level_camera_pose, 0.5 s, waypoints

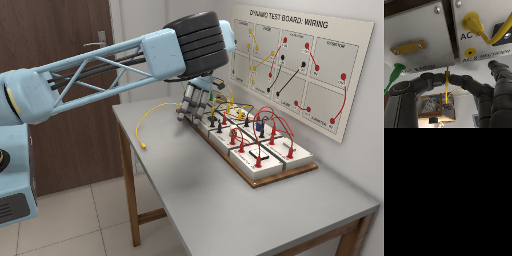R -23 447 1022, -41 90 -13, 15 -8 -99, 4, tips 0 -16 158, 30 95 176, 0 11 161, -30 95 176. Camera 503, 0 46 89, 100 0 0
R494612506459590487515492401004t500500500i500500500m500500500r500500500

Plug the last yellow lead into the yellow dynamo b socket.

R499609506464592487515492401001t500507495i500499501m500493496
